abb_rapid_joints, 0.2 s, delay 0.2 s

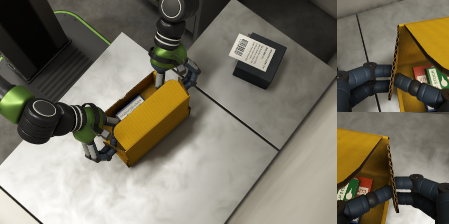R joints -3 -6 95 42 -66 61, 545 -134 942, 58 0 -81, 13 -99 10, 0, tips 0 -7 128, 12 7 129, -12 8 129. L joints -4 1 87 45 -74 51, 573 99 943, 57 -13 -81, -35 -93 -10, 0, tips 0 8 128, 12 -6 129, -12 -7 129. Torso joints 807. Base. Camera 764 -189 2030, -16 19 -97, 76 65 1
T_ROB_R: MoveAbsJ [-3.0,-5.7,95.1,42.0,-66.0,61.2], vmax, fine, tool0;
T_ROB_R: g_MoveTo 0.0;
T_ROB_R: Set_thumb [0.0,-7.0,127.8];
T_ROB_R: Set_index [11.5,7.2,129.0];
T_ROB_R: Set_middle [-11.5,7.7,128.5];
T_ROB_L: MoveAbsJ [-3.8,1.5,87.4,45.4,-74.0,51.3], vmax, fine, tool0;
T_ROB_L: g_MoveTo 0.0;
T_ROB_L: Set_thumb [0.0,7.9,127.6];
T_ROB_L: Set_index [11.5,-6.3,129.2];
T_ROB_L: Set_middle [-11.5,-6.7,128.8];
Set_torso [807.5];
Set_base [0.0,0.0,0.0];

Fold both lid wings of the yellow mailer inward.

T_ROB_R: MoveAbsJ [-12.3,-12.3,95.3,42.5,-36.3,74.4], vmax, fine, tool0;
T_ROB_R: Set_thumb [0.0,4.1,119.5];
T_ROB_R: Set_index [11.5,-1.8,124.7];
T_ROB_R: Set_middle [-11.5,-0.1,124.6];
T_ROB_L: MoveAbsJ [-9.6,-7.0,90.4,52.6,-48.6,58.5], vmax, fine, tool0;
T_ROB_L: Set_thumb [0.0,-3.1,120.3];
T_ROB_L: Set_index [11.5,2.0,125.1];
T_ROB_L: Set_middle [-11.5,2.5,123.6];
